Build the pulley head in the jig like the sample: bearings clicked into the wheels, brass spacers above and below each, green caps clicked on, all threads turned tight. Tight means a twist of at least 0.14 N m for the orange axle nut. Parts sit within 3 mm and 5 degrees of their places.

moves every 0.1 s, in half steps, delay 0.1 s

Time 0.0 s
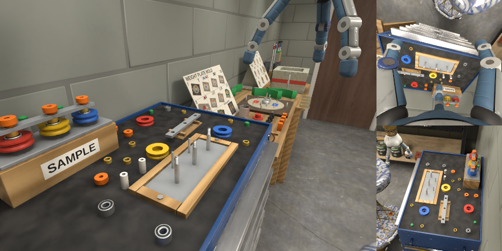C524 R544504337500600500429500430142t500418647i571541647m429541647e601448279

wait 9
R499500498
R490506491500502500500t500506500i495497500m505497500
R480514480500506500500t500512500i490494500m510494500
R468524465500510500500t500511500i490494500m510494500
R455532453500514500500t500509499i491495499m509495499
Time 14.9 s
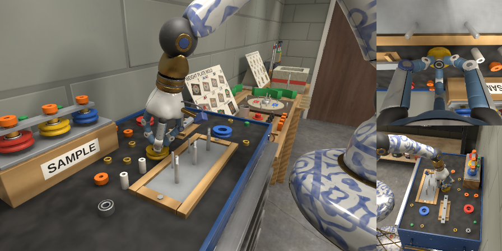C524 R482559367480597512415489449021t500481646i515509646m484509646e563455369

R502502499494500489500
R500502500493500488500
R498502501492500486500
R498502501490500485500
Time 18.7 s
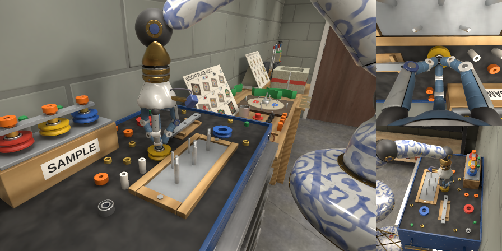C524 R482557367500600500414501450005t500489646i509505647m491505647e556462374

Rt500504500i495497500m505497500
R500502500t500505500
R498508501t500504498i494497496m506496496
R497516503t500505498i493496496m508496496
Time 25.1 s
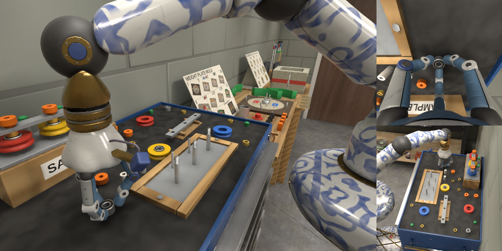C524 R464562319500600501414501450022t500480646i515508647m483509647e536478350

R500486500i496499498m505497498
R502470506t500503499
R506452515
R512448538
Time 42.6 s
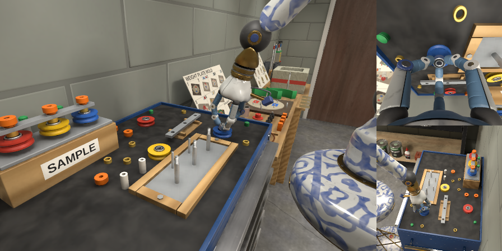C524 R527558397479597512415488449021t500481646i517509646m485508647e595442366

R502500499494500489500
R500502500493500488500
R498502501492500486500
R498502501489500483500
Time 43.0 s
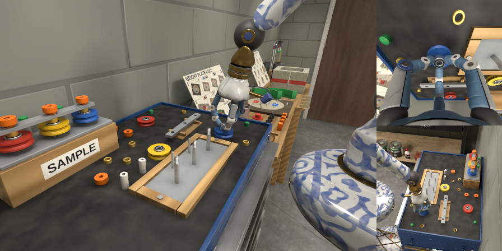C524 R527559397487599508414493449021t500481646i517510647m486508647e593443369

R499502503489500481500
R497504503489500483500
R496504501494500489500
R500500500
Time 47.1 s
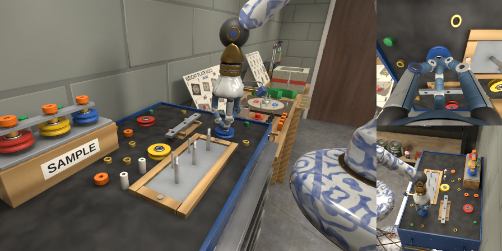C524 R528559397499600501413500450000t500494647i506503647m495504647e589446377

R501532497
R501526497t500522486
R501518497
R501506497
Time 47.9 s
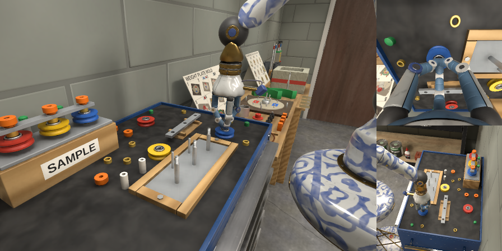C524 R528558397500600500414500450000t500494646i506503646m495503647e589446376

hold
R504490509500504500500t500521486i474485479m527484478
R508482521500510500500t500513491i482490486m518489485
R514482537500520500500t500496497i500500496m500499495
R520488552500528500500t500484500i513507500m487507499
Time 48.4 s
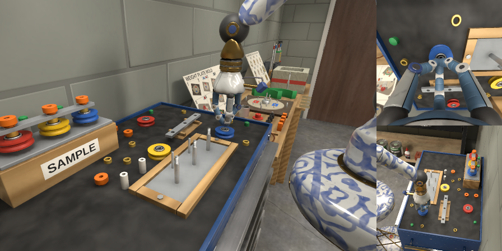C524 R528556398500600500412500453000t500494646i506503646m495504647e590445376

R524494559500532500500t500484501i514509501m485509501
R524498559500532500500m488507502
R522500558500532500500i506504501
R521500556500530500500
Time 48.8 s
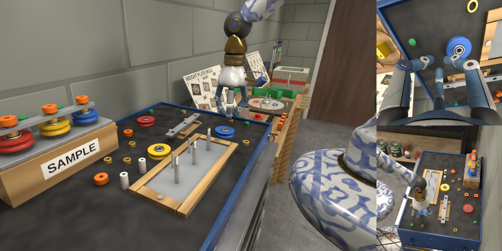C524 R533554410500600500404500473026t500478647i518510646m482510646e592446378

R519500544502524499500
R512500527502514499500
R506500515500508500500
R503500507500504500500
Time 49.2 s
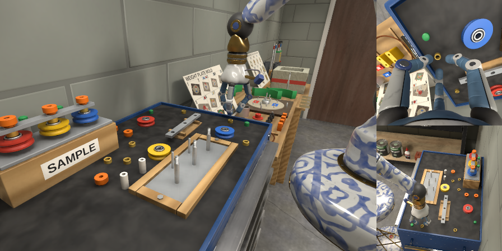C524 R536554419500600500401500489030t500477647i520512647m481511646e592447380

R501500504
hold
hold
R500508500
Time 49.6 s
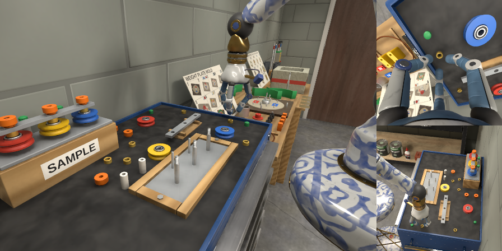C524 R537554420500600500400500491030t500477647i520512647m481511646e592447381

R502516499
R502522499
R500522500
R499524498
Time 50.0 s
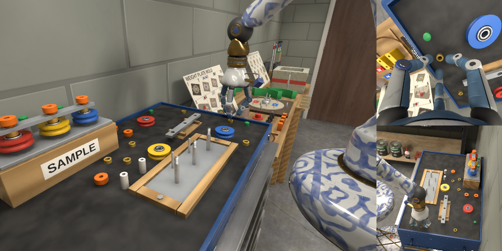C524 R537557420500600500400500491030t500477647i520512647m481511646e592448382

R499524498
R500520500
R500518500
R500514500
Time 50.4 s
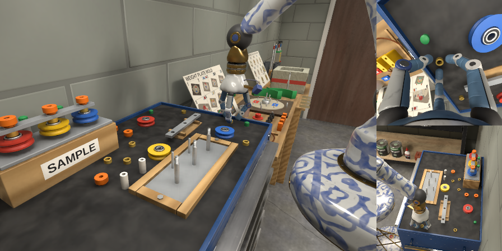C524 R537562420500600500400500491030t500477647i520512647m481511646e590449384

R500508500
hold
hold
R500502500500498500500t500505500i496497500m504498500
R500502500500496500500
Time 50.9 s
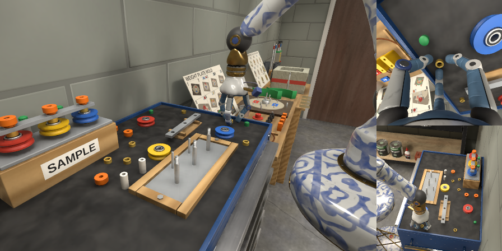C524 R537564420500600500400500491029t500477647i520512647m481511646e590450385

R500502500500496500500t500505500i496497500m504498500
Rt500505500i496497500m504498500
Rt500505500i496498500m504498500
Rt500505500i496498500m504497500
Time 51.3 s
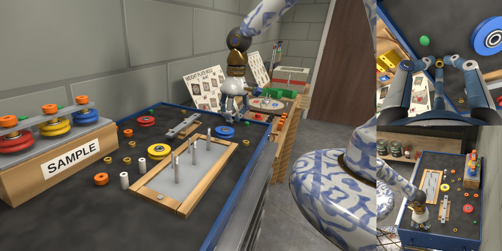C524 R537564420500600500401500489018t500483647i515508647m485509647e590450386

Rt500505500i495498500m504497500
R498500501t500502499i497499499m502498499
R497494499500502500500t500503498i495498497m504498497
R495484493
R488474474500498500500
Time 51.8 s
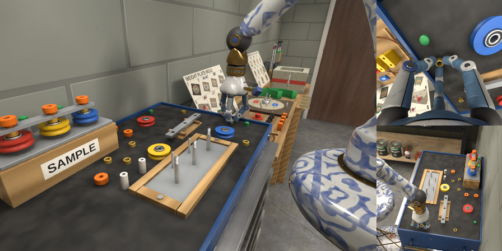C524 R537563420500600500401500489014t500486647i513508647m487507647e590450385

R479468455500492500500i497498498
R468466433500484500500
R462464420500480500500
R459464415500478500500
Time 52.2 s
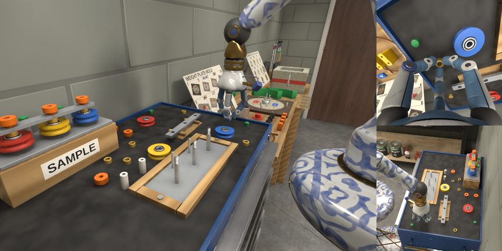C524 R533557411500600500401500484014t500486647i514508646m487507646e590447379

R459464413500478500500
R459466413498478501500
R459466413498478501500
R459466413498478501500
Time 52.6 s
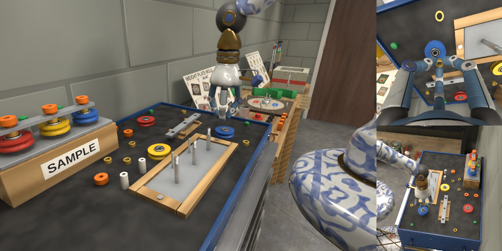C524 R524550393500600501405500468014t500486647i514508646m487508646e590444371

R459468415498480501500e491500488
R464476428498482501500
R472486442500486500500
R481494460500490500500
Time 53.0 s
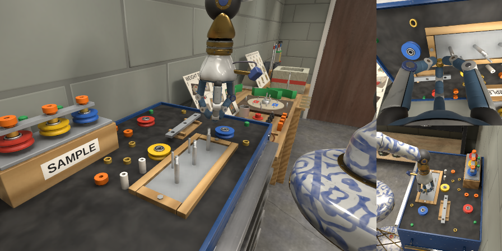C524 R516543376500600501411500455014t500486647i514508646m487508646e588444367

R489502476497494499500
R494506489
hold
R500502500
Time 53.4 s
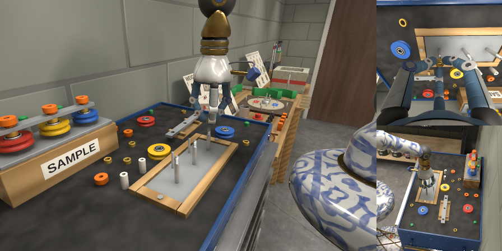C524 R513543370501600500413500450014t500486647i514508646m487508646e586444367

hold
hold
R500500500
hold
R501504502
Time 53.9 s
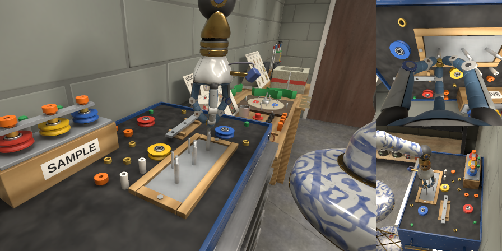C524 R513543370500600500413500450014t500486647i514508646m487508646e585444367

R499506503
R499508503i496497498m504499499
R501510502
R500512500
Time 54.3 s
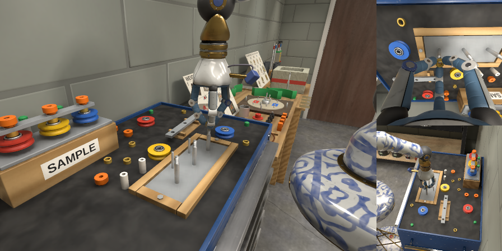C524 R513545370501600500413500450014t500486647i514508646m487508646e585445368

R500516500
R500522500
R500528500
R500536500
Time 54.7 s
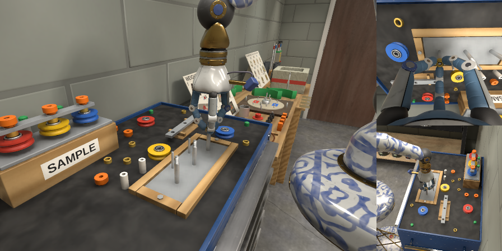C524 R513549370501600500413500450014t500486647i514507646m488508646e583445369

R500542500
R502542499
R500536500
R500528500
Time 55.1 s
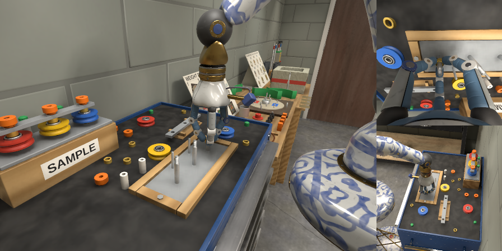C524 R513557370501600500413501450014t500486647i514507646m488508646e580448372

R500520500
R502512499
R500506500i495499498m503498498
R500502500
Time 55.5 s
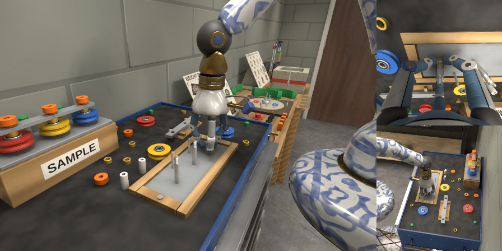C524 R513561370501600500413500450014t500486647i514507646m488508646e577449374

hold
hold
hold
R500500500500496500500t500501499i498499499m502499499
R500500500500494500500t500499500i500499500m501500500
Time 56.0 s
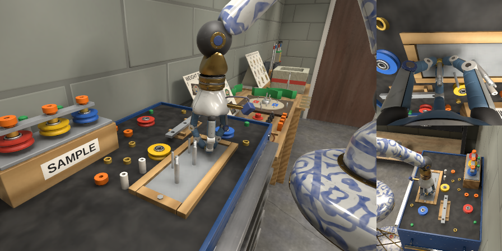C524 R513561370501600500413500450014t500486646i513508646m487508646e577449374

Ri501500500m499500500
Rt500498500i501501500m498501500
Rt500498500i502502500m498501500
R501496502t500497500i503502500m497502500
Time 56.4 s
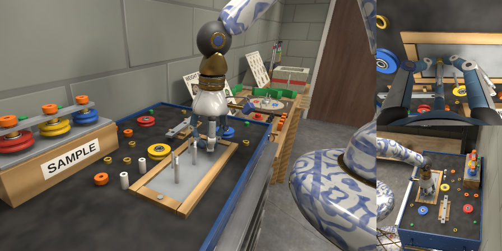C524 R513562370501600500415500448016t500484647i515508646m486508646e577449374

R508488504500502500500t500496500
R519480506501504502500t500496500m497501500
R542478516m498501500
R563480525500502500500i501500500
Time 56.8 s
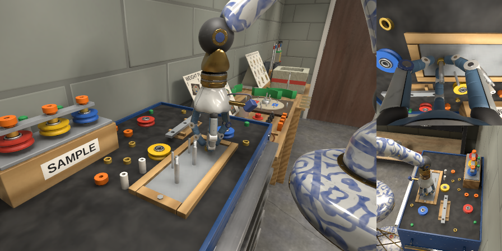C524 R514559371500600500414500449024t500480646i517510646m483510646e580448373

R578482531
R585486532
R578488531
R563490525
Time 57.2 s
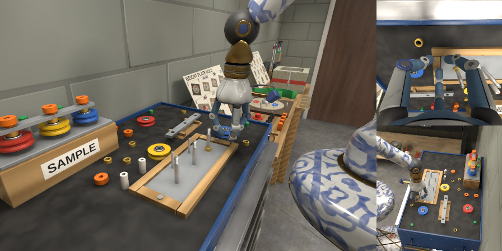C524 R529556377499600500413499450026t500479647i518510647m482511646e592442364

R542494516501500497500
R528496511
R515498507
R508498504
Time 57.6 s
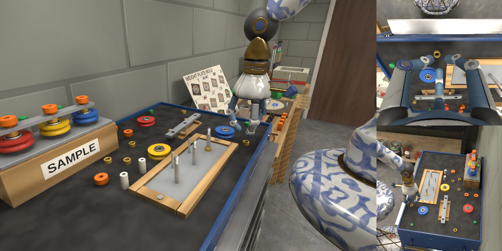C524 R539554380500600500413500450026t500479647i518510647m482511646e598440356

hold
hold
R501500502
hold
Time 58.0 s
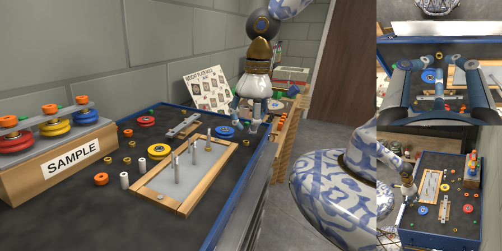C524 R540554381500600500414500450026t500479647i518510647m482511646e598440355

R500502500t500498500i502501500m498501500
R500508500
R500516500
R500520500
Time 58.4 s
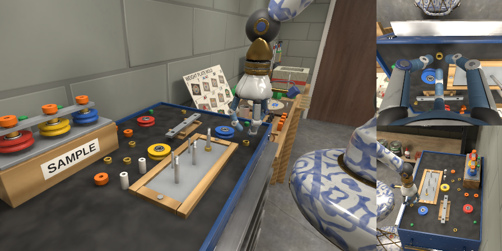C524 R540555381500600500413500450029t500477647i519511647m480511646e598440356

R499522498
R500522500
R500522500
R500520500
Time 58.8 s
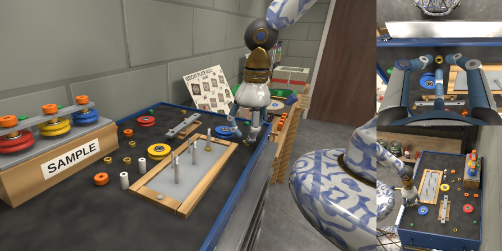C524 R540560381500600500413500450030t500477647i520511647m480512646e596441361

R502518499
R500514500
R500508500
hold
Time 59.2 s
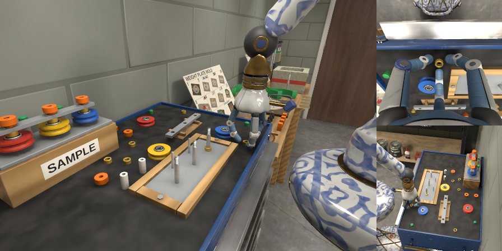C524 R540564381500600500413500450030t500477647i520511647m480512646e594442364

hold
R500500500500498500500t500505500i496498500m504498500
R500500500500494500500
Rt500505500i496498500m504498500
Rt500505500i496498500m504498500
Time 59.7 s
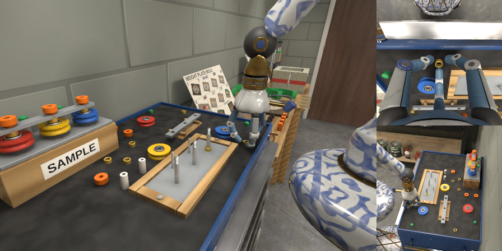C524 R540564381500600500414500448024t500481647i518510646m482510647e594442364

Rt500505500i496498500m504498500
Rt500505500i496498500m504497500
Rt500505500i496497500m504497500
R500500500t500501499i499499499m501499499
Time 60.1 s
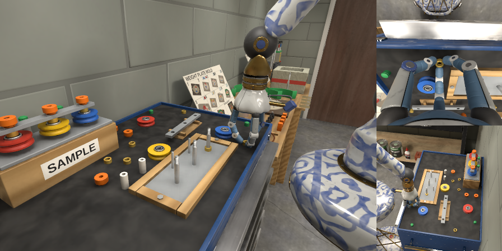C524 R540563381500600500415500448015t500486647i514508647m486509647e594442364

R499492498500502500500t500503498i496497497m505497497
R499484492500506500500i496498497
R493474475
R485470454m504497498
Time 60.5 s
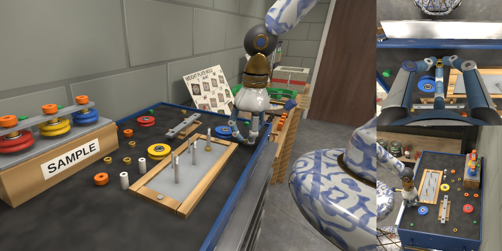C524 R540562380500600501414500449013t500486647i513507646m487508646e595441362

R473468440
R462466433
R450466440
R438466449
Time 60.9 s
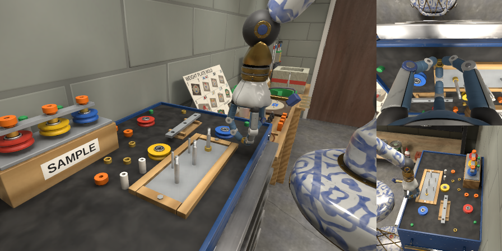C524 R535555369500600501413501450013t500486647i513507646m486508646e596440356

R429466460
R425468466e460514543
R423468471e453518545
R424468473
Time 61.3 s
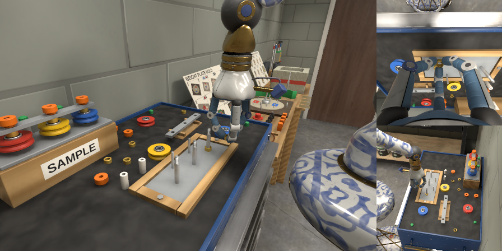C524 R521548360501600501413501450013t500486647i513507646m486508646e590442361

R431474475
R443482479
R458492486
R475502490
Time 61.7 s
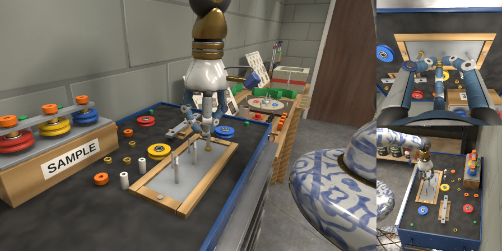C524 R507543355501600501413501450013t500486647i513507646m486508646e580446368

R488506496
R496504500i497499499
hold
hold
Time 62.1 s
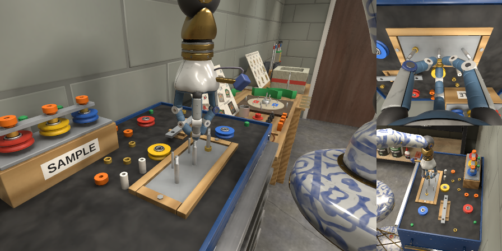C524 R503543353501600501413501450013t500486647i513507646m486508646e576448369

hold
R500504500
R501506502
R501508502
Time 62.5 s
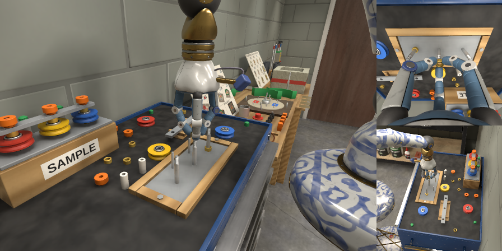C524 R504544353500600501413501450014t500486647i513508646m486508646e576448369

R501508502
R502512499
R502516499
R500522500
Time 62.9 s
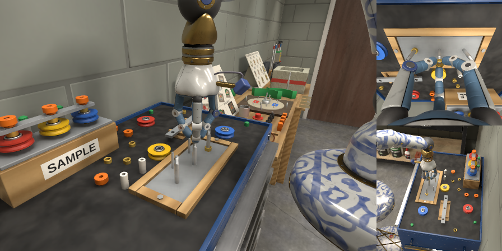C524 R504546354500600501413501450014t500486647i513508646m486508646e575448369

R500528500
R500536500
R500540500
R500540500
